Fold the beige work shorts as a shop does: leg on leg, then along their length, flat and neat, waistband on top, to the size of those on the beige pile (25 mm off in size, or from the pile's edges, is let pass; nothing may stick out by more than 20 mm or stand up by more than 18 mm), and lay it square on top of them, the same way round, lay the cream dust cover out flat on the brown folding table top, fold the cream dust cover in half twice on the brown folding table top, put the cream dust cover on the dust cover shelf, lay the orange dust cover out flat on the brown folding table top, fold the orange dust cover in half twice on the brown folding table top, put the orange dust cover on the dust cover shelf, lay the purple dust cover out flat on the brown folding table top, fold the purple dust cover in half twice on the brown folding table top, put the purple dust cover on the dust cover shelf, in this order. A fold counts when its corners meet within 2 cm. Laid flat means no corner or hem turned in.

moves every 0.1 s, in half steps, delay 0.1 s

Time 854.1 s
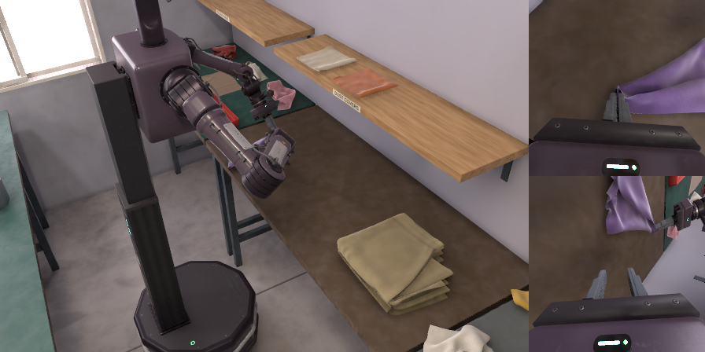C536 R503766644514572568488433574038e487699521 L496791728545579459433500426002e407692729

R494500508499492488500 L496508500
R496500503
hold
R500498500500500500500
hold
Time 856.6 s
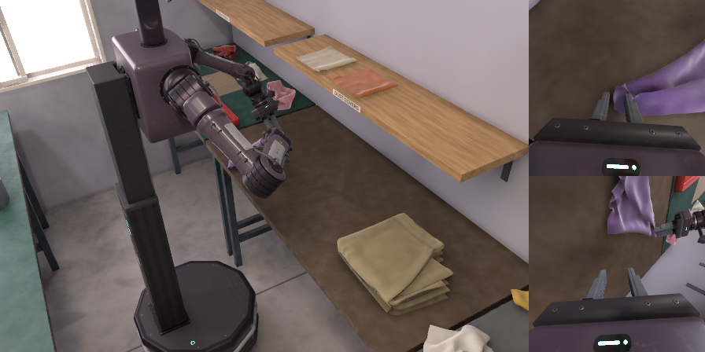C536 R503766645516572568482435574038e487700522 L497792730545580459433499426033e410693729

L504496502500500500500
L503496504
L501494503
L499488502
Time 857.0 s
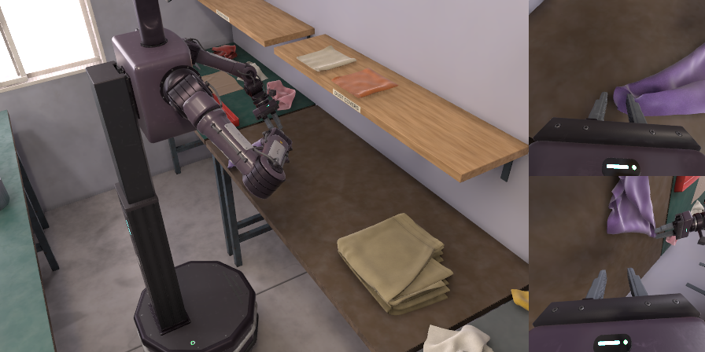C536 R503766645516572568482435574038e487700522 L498792731544580459433499426034e411692728

L496482504
L491472504
L489466504500500500504
L487464504500502500500
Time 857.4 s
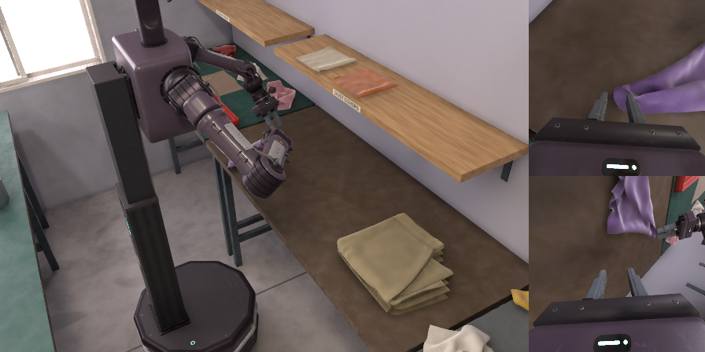C536 R503766645516572568482435574038e487700522 L497787732544580459433499426034e408689731

L486466502502504501500
L482466500501506503500
L479466498501508503500
L476468499501510503500
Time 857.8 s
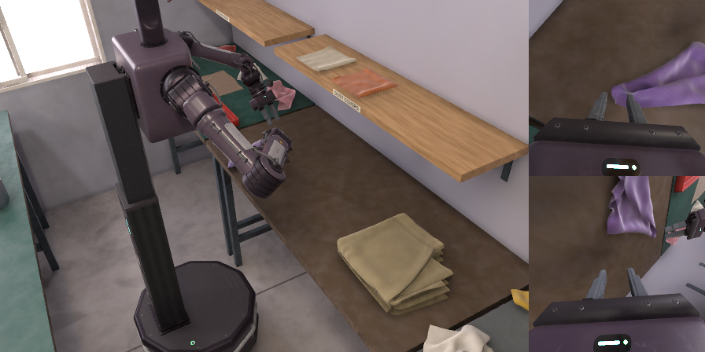C536 R503766645516572568482435574038e487700522 L494780733542581458430499428038e404685734

L477470497501510503500
L481478497501508503500
L487486498501506503500
L493494496
